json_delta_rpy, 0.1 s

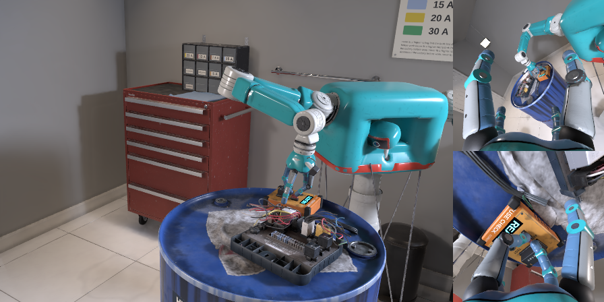R 308 -448 933, -6 -7 -100, -73 -67 9, 6, tips 0 -5 121, 75 0 122, 0 14 123, -75 0 122. L 423 38 1200, -38 -92 -10, -92 38 4, 126, tips 0 73 123, 73 0 123, 0 -73 123, -73 0 123. Camera 1312 -923 1397, -92 24 -30, 24 97 4

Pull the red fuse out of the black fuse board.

{"right": {"position": {"x": -0.4, "y": -0.2, "z": 1.6}, "grip": 0.00}}
